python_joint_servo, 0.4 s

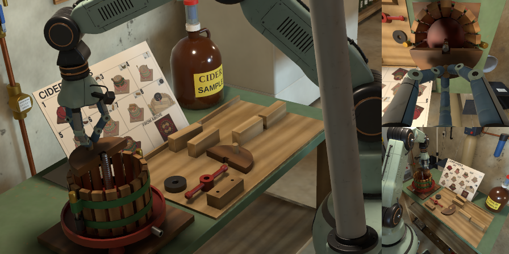R joints -32 31 74 -5 70 -28, 480 300 242, -2 -1 -100, 48 88 -2, 10, tips 0 -11 145, 12 6 146, -13 7 145. Torso joints 270. Base. Camera -475 1050 865, 58 -67 -46, -78 -62 -8
arm.servo_j([-0.561, 0.542, 1.288, -0.079, 1.218, -0.488])
arm.gripper.move(0.010)
arm.move_thumb(0.000, -0.011, 0.145)
arm.move_index(0.012, 0.006, 0.146)
arm.move_middle(-0.013, 0.007, 0.145)
torso.move(0.270)
base.move(0.000, 0.000, 0.000)

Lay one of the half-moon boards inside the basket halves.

arm.servo_j([-0.559, 0.588, 1.380, -0.099, 1.070, -0.470])
arm.gripper.move(0.000)
arm.move_thumb(0.000, 0.001, 0.139)
arm.move_index(-0.004, -0.002, 0.135)
arm.move_middle(0.004, -0.002, 0.136)
